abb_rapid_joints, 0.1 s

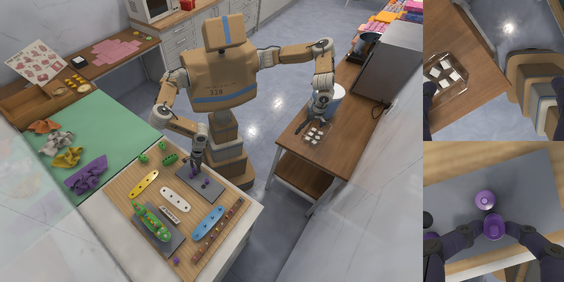R joints 98 25 -124 104 -72 -7 -25, 374 -300 877, 6 -25 -97, -97 -22 0, 19, tips 0 -18 145, 0 18 146. L joints 123 38 -127 89 -75 26 -134, 431 359 1041, 0 0 -100, 0 -100 0, 126, tips 0 75 146, 0 -74 147. Torso joints 545. Base. Camera 997 -312 1915, -60 13 -79, 29 96 -7
T_ROB_R: MoveAbsJ [98.2,25.5,-124.0,104.4,-71.8,-7.2,-25.4], vmax, fine, tool0;
T_ROB_R: g_MoveTo 18.9;
T_ROB_R: Set_thumb [0.0,-17.7,145.1];
T_ROB_R: Set_index [0.0,17.8,145.6];
T_ROB_L: MoveAbsJ [123.5,38.0,-127.1,88.7,-75.0,25.6,-134.2], vmax, fine, tool0;
T_ROB_L: g_MoveTo 126.1;
T_ROB_L: Set_thumb [0.0,74.6,146.0];
T_ROB_L: Set_index [0.0,-74.1,146.5];
Set_torso [545.3];
Set_base [0.0,0.0,0.0];

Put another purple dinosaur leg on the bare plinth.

T_ROB_R: MoveAbsJ [98.0,25.4,-124.0,104.2,-71.7,-7.3,-25.5], vmax, fine, tool0;
T_ROB_R: g_MoveTo 3.9;
T_ROB_R: Set_thumb [0.0,-3.5,139.5];
T_ROB_R: Set_index [0.0,-4.1,136.2];
